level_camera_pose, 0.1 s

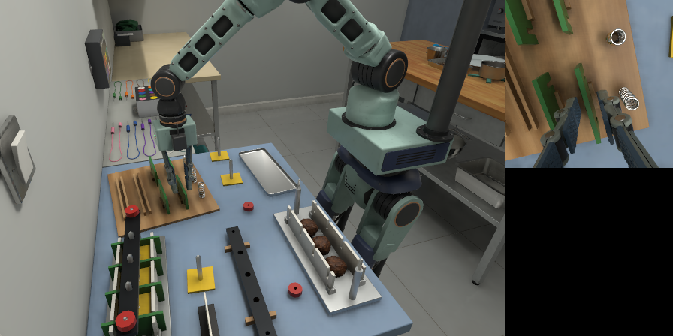R -190 526 757, -1 100 0, 91 0 41, 26. Base. Camera 586, 0 53 85, 100 -1 0
R453631439499600500591500541026 B500500500

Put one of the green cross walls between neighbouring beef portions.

R453631439499600500591501541000
